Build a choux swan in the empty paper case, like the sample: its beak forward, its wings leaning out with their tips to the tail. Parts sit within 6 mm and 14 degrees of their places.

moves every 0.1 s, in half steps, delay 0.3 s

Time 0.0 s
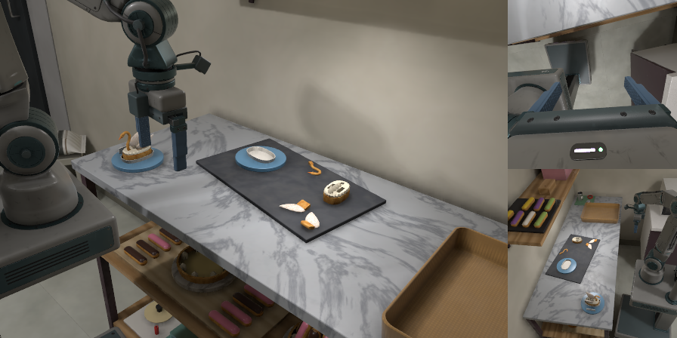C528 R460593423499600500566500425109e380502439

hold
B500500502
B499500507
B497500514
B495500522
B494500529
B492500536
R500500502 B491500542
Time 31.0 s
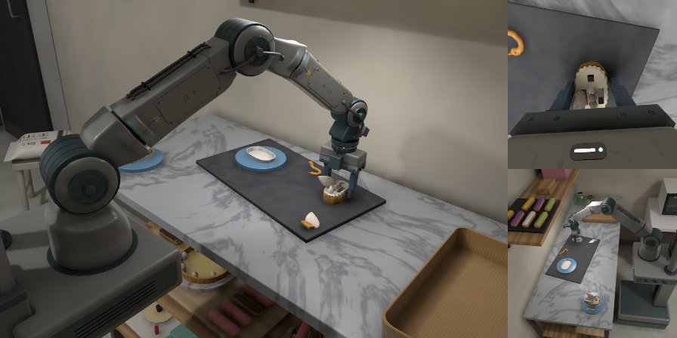C528 R560656501500600500578500438054e496551462

hold
hold
hold
hold
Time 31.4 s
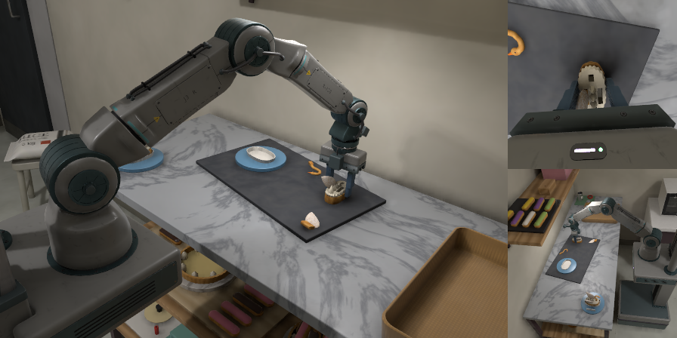C528 R560656501500600500578500438046e496551462

hold
R498480500
R496462502500504500500
R483454514500516500500
R471460527500528500500
R464468538500536500500
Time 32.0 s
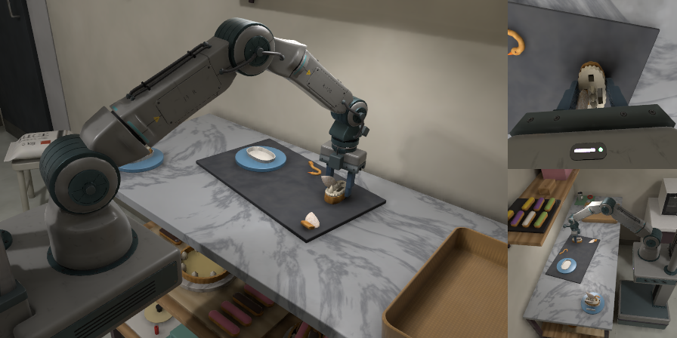C528 R559655501500600500578500438046e495550461

R462478538500540500500
R462490538500540502500
R462494538500538502500
R462496538500538500500
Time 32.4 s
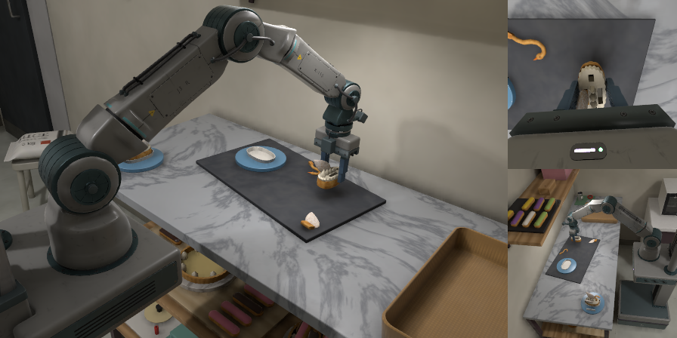C528 R554647506500600500565500424046e490545464

R460496538500538500500
R462496538500538500500
R462496538500538502500
R461496536500540502500
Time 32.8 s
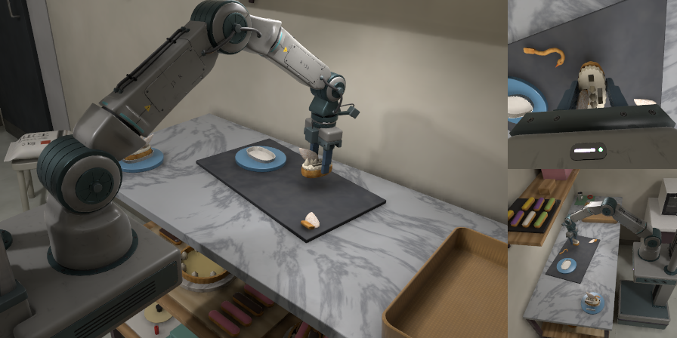C528 R546645514500600500541500409046e483543469

R459496536500540500500
R459498536500538500500
R462498538500538500500
R464498538500538500500
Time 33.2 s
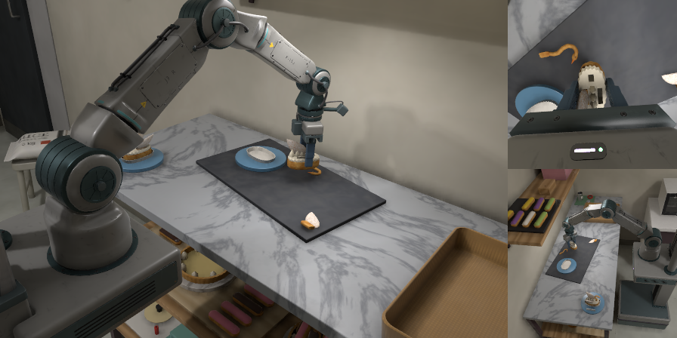C528 R538644522500600500512500401046e477542475

R462496538500538500500
R460498538502540502500
R462498538502540502500
R461498536500538500500
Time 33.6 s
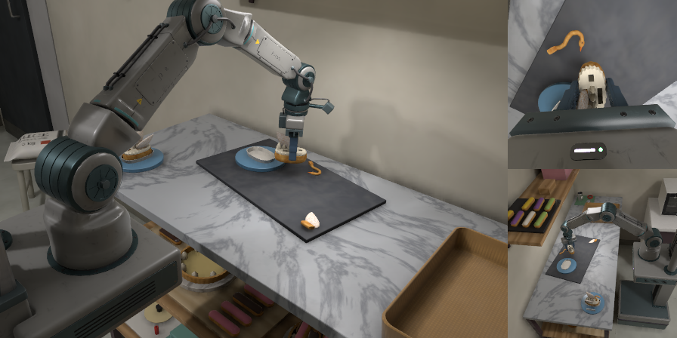C528 R530644530500600500483500401046e470543480

R461498536500538500500
R460500538500538500500
R462502538500538500500
R462506538500538502500
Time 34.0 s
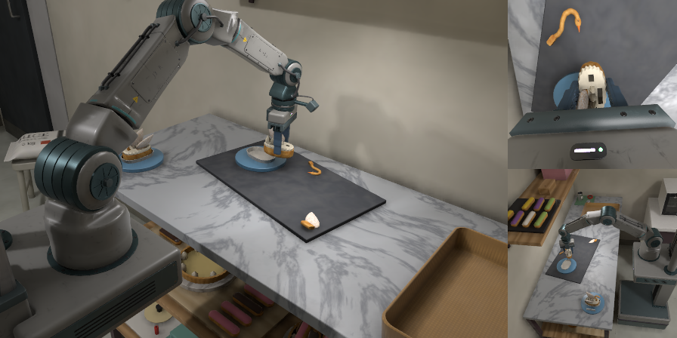C528 R521643538500600500456500410046e464543485

R463506534500538502500
R471504527500530500500
R480504518500520500500
R491504509500510500500
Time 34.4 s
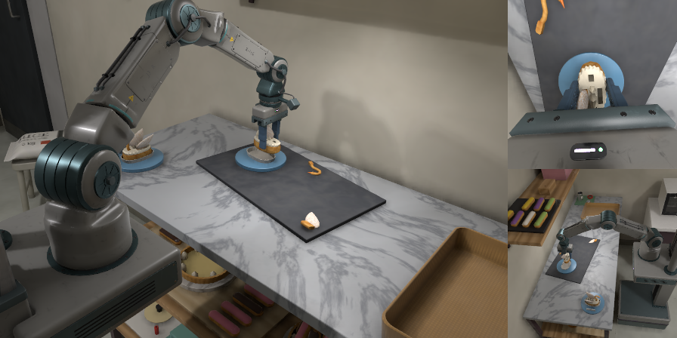C528 R513644547500600500432500427046e458546490

hold
hold
R500498500
hold
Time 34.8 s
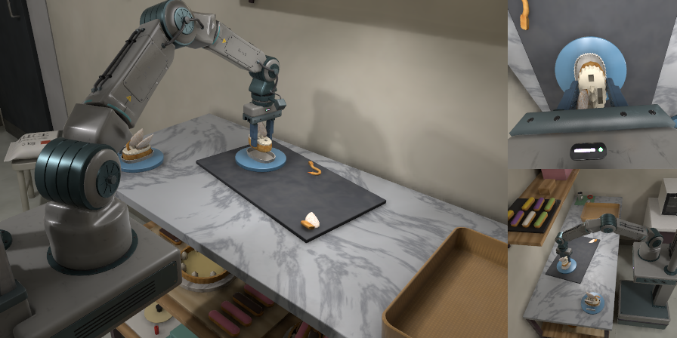C528 R508645551500600500421500439046e454548492

R502504502
R504512502502500500500
R504516502
R504514502
R502514500
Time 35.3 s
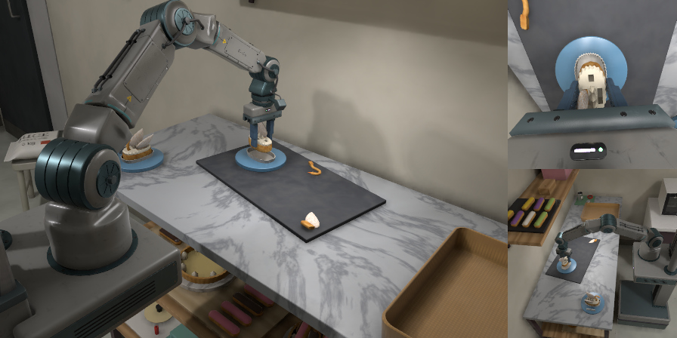C528 R509646551500600500421500439046e454548493

R502516500
R500516500
R500516500
R500514500
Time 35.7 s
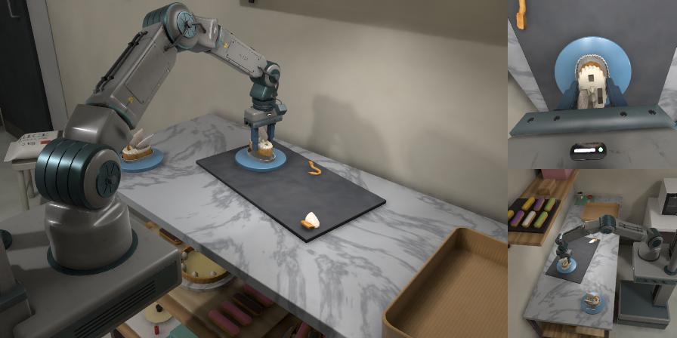C528 R509649551500600501421501439046e455550493

R502510500
hold
hold
hold
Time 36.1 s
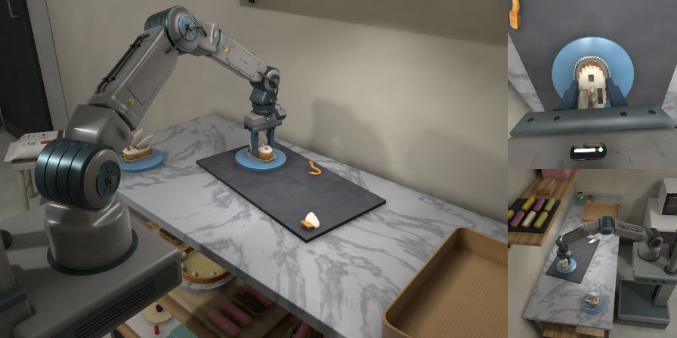C528 R509652552500600501421501439046e456552494

R500500498500502500521
hold
R500500500500500500500
hold
hold
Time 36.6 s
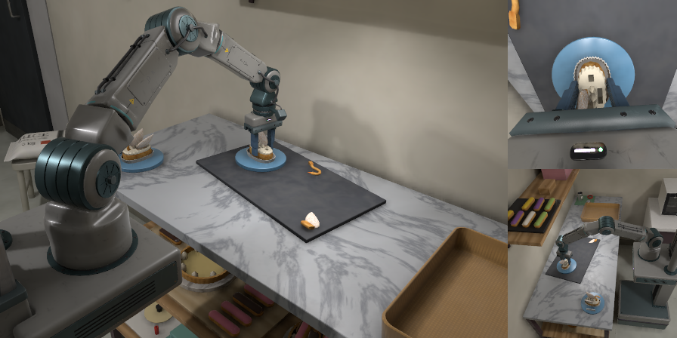C528 R509653552500600501420501439063e456552494

hold
hold
hold
R500484500
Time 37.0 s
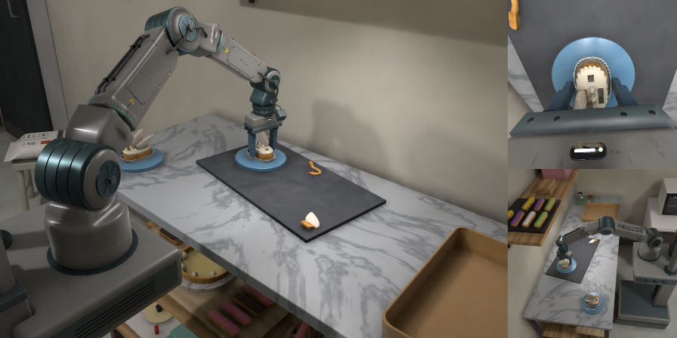C528 R509653552500600501420501439067e456552494

R500466498
R502442498
R510430495502498502500
R535444486507496507500
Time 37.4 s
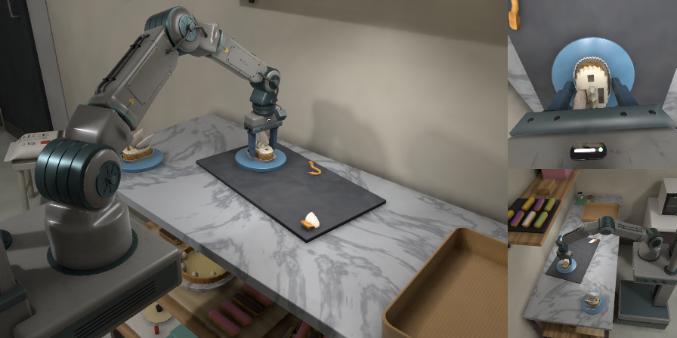C528 R509652552500600501420501439067e456551494

R562470474511494513500
R581502466516494516500
R583522463518494516500
R583534463518492516500
